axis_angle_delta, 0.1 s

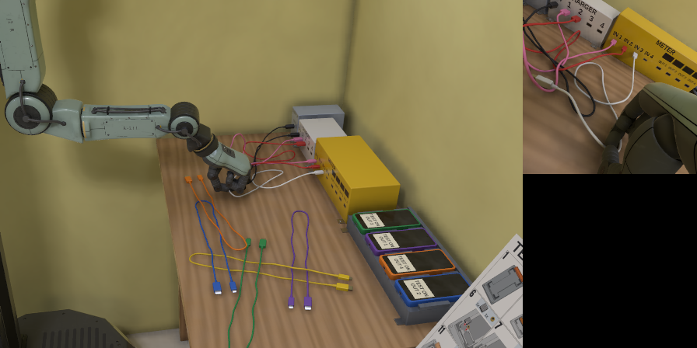R 538 -5 8, -2 11 -99, 100 -7 -3, 0, tips 22 47 129, 25 63 132, 9 54 75, -14 52 67. Base. Camera 269 -1333 830, 22 84 -49, 97 -23 5

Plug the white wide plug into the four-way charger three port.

position: 0.0 -0.1 -0.5; rotation: -0.86 -0.38 -0.34 0.1; thumb: 0.2 1.1 -0.6; index: 0.2 -1.0 -0.7; middle: 0.0 0.0 0.1; ring: 0.0 0.0 0.2
base: 0.0 0.0 0.0
